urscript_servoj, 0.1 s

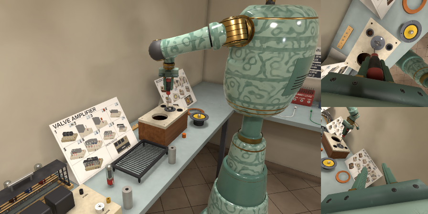R joints -15 52 27 102 -73 72 -145, 409 -390 478, 62 77 -16, 53 -26 81, 42. L joints 72 38 -89 93 102 -95 -143, 456 193 294, 1 0 -100, -74 -67 -1, 29. Torso joints 567. Base. Camera -531 1053 735, 71 -58 -40, -63 -78 0
servoj([-0.2579, 0.9009, 0.4645, 1.7785, -1.2817, 1.2633, -2.5285]) # right
rq_move(157) # right
servoj([1.2491, 0.6669, -1.5616, 1.6218, 1.7861, -1.6558, -2.5022]) # left
rq_move(188) # left
set_torso([0.567])
set_base([0.000, 0.000, 0.0000])

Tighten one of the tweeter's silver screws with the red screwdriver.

servoj([-0.2587, 0.9006, 0.4656, 1.7787, -1.2816, 1.2638, -2.5289]) # right
servoj([1.2654, 0.6661, -1.5674, 1.6268, 1.8039, -1.6645, -2.4057]) # left
rq_move(254) # left
